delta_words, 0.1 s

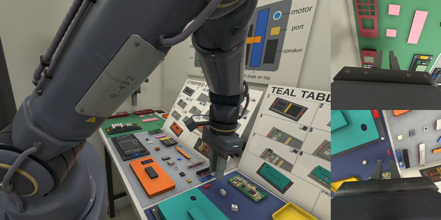R 149 288 401, 0 100 0, -29 0 96, 21. L -189 257 1024, 0 100 0, 49 0 -87, 18. Base. Camera 348, 1 28 96, 100 -3 0

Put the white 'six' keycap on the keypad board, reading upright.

R right 18 down 18 near 20 cw 1 L right 0 B500500500
